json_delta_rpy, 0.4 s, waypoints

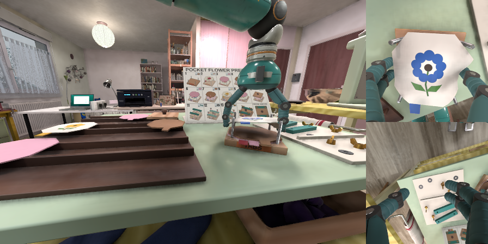R 404 -420 996, 0 0 -100, -1 100 0, 60, tips 0 -39 145, 12 38 146, -12 38 146. L 512 -142 850, 0 0 -100, -34 -94 0, 108, tips 0 63 146, 12 -62 147, -12 -62 147. Base. Camera 184 9 926, 97 9 -23, 9 -100 0

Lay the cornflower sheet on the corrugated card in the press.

{"right": {"position": {"x": -0.2, "y": 0.0, "z": 0.1}, "rotation": {"roll": 0.2, "pitch": 0.0, "yaw": -0.8}, "grip": 0.47, "thumb": {"thumb_x": 0.0, "thumb_y": -0.6, "thumb_z": 0.3}, "index": {"index_x": 0.0, "index_y": 0.3, "index_z": 0.1}, "middle": {"middle_x": 0.0, "middle_y": 0.3, "middle_z": 0.1}}, "left": {"position": {"x": 0.0, "y": 0.0, "z": -10.0}, "rotation": {"roll": -0.2, "pitch": -0.3, "yaw": 0.2}, "grip": 0.85, "thumb": {"thumb_x": 0.0, "thumb_y": -0.2, "thumb_z": 0.0}, "middle": {"middle_x": 0.0, "middle_y": -0.1, "middle_z": 0.0}}, "base": {"forward": 0.0, "left": -0.1, "turn_left": 0.0}}
